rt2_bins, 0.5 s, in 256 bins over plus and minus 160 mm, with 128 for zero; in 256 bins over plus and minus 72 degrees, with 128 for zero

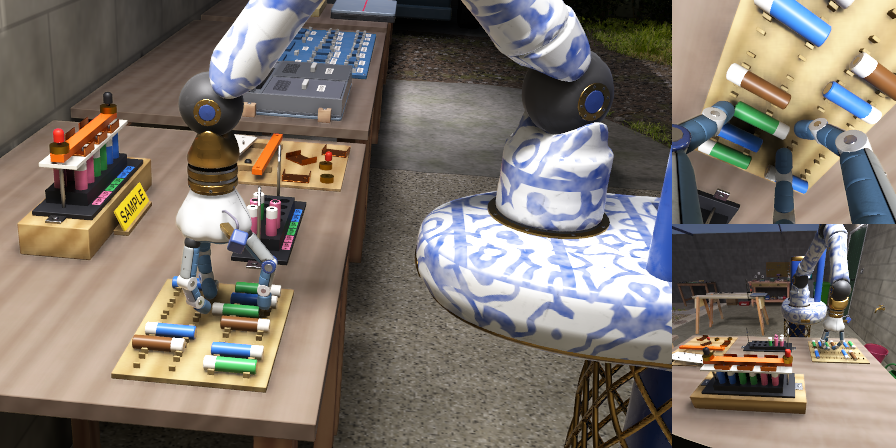R 482 130 35, -1 -2 -100, 100 1 -1, 53, tips 0 -62 146, 18 10 147, -18 11 146. Base. Camera 269 1100 557, 6 -92 -39, -99 -9 5

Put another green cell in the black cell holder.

0 120 128 125 128 162 128 160 128 128 129 128 128 128 128 128 128 128 128 128
